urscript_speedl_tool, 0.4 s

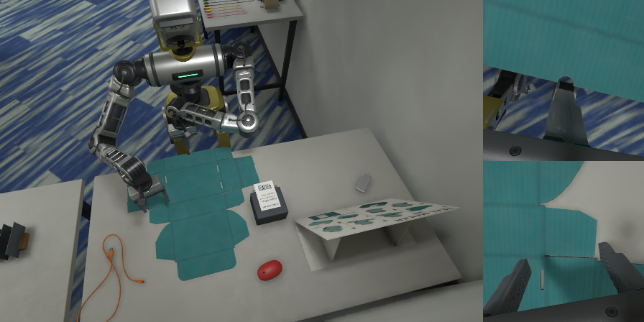R -333 919 388, 10 98 -18, -88 1 -47, 80. L -247 935 672, 5 98 -17, -97 0 -26, 0. Base. Camera 979, 0 84 53, 100 0 0

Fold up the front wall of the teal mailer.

speedl(in_tool([-0.035, -0.217, 0.019, -0.12, -0.05, 0.49]), a=5) # right
rq_move(48) # right
speedl(in_tool([0.000, 0.000, 0.000, 0.00, 0.00, 0.00]), a=5) # left
rq_move(255) # left
set_base([0.000, 0.000, 0.000])
